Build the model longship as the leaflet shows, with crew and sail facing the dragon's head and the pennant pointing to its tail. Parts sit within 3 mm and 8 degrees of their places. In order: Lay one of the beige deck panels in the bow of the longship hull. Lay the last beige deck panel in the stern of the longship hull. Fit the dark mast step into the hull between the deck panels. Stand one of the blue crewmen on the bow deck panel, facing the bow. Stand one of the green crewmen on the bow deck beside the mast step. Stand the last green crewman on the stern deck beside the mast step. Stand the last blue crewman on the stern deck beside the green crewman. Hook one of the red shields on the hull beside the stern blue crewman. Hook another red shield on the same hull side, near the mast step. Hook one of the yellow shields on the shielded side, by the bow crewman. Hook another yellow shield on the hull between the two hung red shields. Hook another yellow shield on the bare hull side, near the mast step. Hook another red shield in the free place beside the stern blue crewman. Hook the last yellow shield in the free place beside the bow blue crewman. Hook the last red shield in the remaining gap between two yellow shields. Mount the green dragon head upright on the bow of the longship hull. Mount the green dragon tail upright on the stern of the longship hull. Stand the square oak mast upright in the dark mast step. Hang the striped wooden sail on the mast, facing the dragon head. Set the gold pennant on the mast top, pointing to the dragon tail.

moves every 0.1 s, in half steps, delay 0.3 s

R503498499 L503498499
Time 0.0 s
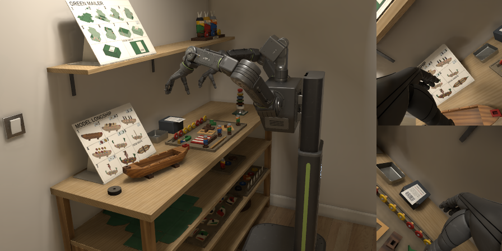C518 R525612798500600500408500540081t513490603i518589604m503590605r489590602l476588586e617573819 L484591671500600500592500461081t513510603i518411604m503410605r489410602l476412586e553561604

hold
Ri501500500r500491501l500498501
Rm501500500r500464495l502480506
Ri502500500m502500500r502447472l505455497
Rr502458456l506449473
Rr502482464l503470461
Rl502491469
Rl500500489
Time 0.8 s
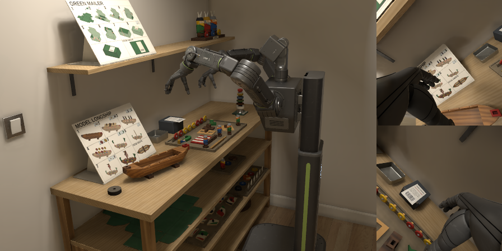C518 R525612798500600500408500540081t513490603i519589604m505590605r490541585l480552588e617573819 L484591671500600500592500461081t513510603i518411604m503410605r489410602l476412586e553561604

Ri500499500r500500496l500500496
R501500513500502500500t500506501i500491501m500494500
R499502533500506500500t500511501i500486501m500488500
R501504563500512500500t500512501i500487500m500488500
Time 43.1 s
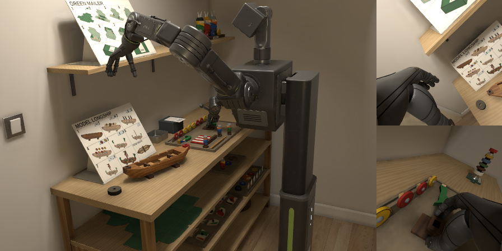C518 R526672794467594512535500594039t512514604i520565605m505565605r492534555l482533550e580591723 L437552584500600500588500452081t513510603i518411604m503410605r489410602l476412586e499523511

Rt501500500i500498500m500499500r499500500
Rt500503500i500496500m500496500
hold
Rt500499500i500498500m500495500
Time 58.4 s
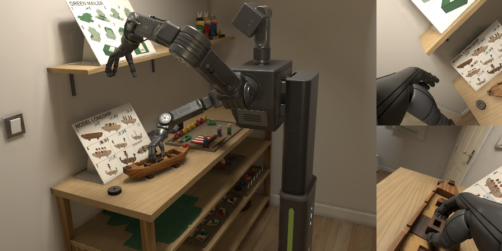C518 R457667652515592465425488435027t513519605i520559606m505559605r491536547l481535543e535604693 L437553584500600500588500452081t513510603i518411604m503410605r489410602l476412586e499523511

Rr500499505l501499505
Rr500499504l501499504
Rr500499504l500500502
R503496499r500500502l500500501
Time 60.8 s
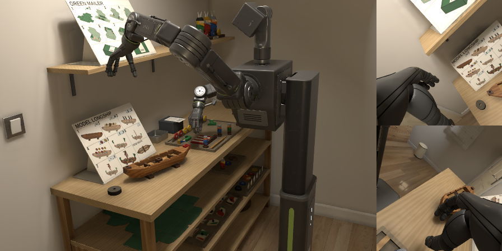C518 R511651708503600497463498407038t513514605i520565606m505565605r491534556l482533550e585585725 L437552584500600500588500452081t513510603i518411604m503410605r489410602l476412586e499523511

R516516516
hold
hold
hold
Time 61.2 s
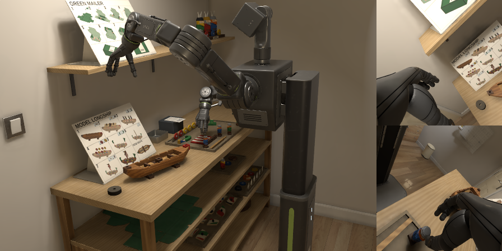C518 R517655715500600500468500405038t513514605i520565606m505565605r491534556l482533550e589585725 L437552584500600500588500452081t513510603i518411604m503410605r489410602l476412586e499523511

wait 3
R501500496
hold
hold
R501498498
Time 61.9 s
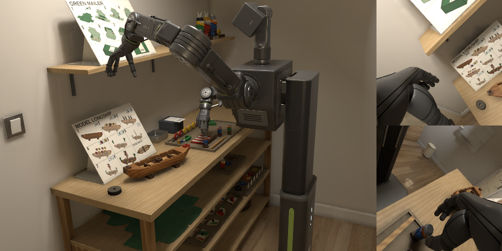C518 R517655715500600500468500405038t513514605i520565606m505565605r491534556l482533550e589586725 L437552584500600500588500452081t513510603i518411604m503410605r489410602l476412586e499523511

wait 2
R500514500t500502500i500498500m500499500
R499530502t500508499i500496499m500497499r500500499
R499540502t500502500i500498500m500499500r500501500
R502534501t500507499i500496500m500496500r500500499
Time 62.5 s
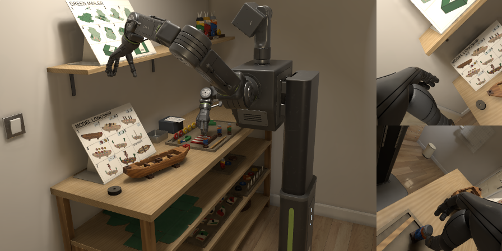C518 R517656715500600500468500405037t513514605i520564606m505564605r491534556l482533550e589586725 L437552584500600500588500452081t513510603i518411604m503410605r489410602l476412586e499523511

R503522499t500498500i500500501m500499500r500500501
Ri500501500r500500501
Rm500501500r500500501
Ri500500499r500500499
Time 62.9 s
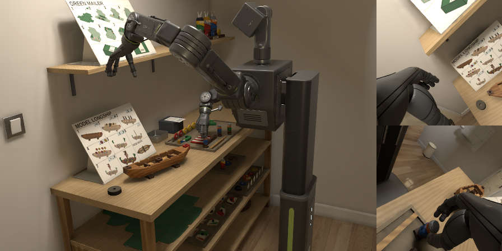C518 R516662715500600500468500405028t513520604i520561606m505561605r492534555l482533550e587589724 L437552584500600500588500452081t513510603i518411604m503410605r489410602l476412586e499523511

Rr500500499
Rt500503500i500497500m500498500
Rt500505500i500492500m500492500
Ri500496500m500493500
Rt500504500i500495500
Rt500504500i500496500m500497500
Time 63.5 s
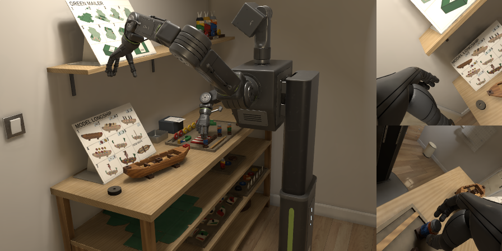C518 R516662715500600500468500405029t513518604i520560605m505561605r492534555l482532550e587589724 L437552584500600500588500452081t513510603i518411604m503410605r489410602l476412586e499523511

Rt500504500
Rt500499500i499500500m500501500
Rt500504499i499498499m500499499
Rt501508498i499496499m500497499r500500497l501500498
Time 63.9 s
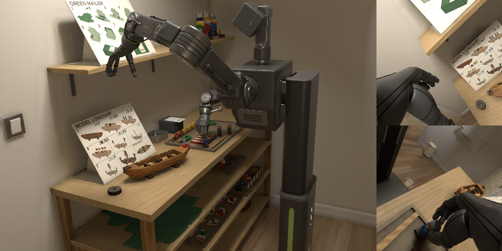C518 R516662715500600500468500405018t513523604i520554605m505554605r492534555l482532550e587589724 L437552584500600500588500452081t513510603i518411604m503410605r489410602l476412586e499523511

Rt501507498i500497499
R501496498t500505499l501500498
R501484498499500502500i500497499r500500498l500500498
R498466499r500500498e505484503
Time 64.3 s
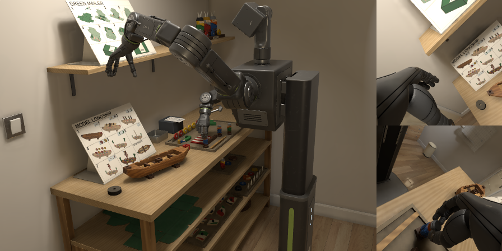C518 R516662715500600500468500405016t513524604i520553605m505553605r492534554l482532549e587589724 L437552584500600500588500452081t513510603i518411604m503410605r489410602l476412586e499523511

R484442499500506500500m500497499r500500498l500501498e498472506
R465424495500514500500t500506498i499497499r500501498
R430416486500530500500
R401416474500546500500l500501499
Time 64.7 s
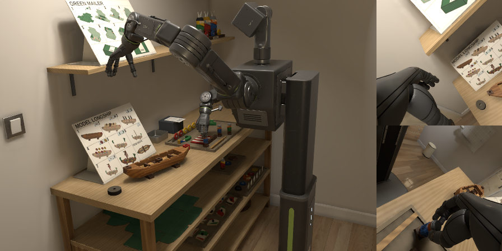C518 R516659715500600499468499405016t513524604i520553605m505553605r492533551l482533546e588586725 L437552584500600500588500452081t513510603i518411604m503410605r489410602l476412586e499523511

R378424459500564500500i500496500r500501499
R372434443500578500500t501507499m500496499l500501499
R376446426499588502500t501508499i500496499r500501498l500501499e440470496
R387458414501592503500t501508498i499496498
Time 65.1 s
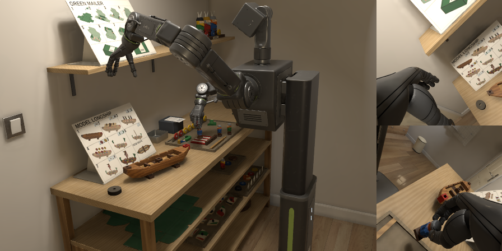C518 R503645713500600500450500413016t513524604i520553605m505553605r492534550l482534545e582582725 L437552584500600500588500452081t513510603i518411604m503410605r489410602l476412586e499523511

R407470401501594503500t501509498i499495499m500495499l500500499
R427480390501594503500m500495498r499501499
R451494380499596502500
R469508375499594504500
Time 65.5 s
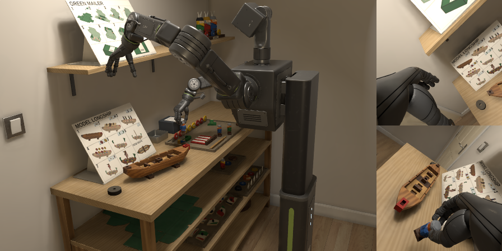C518 R482637701501600500414501449015t513525604i520553605m505553605r492535548l482535544e571577724 L437552584500600500588500452081t513510603i518411604m503410605r489410602l476412586e499523511

R493526379499586504500
R510542393500572507500
R516560426499548504500
R514570458
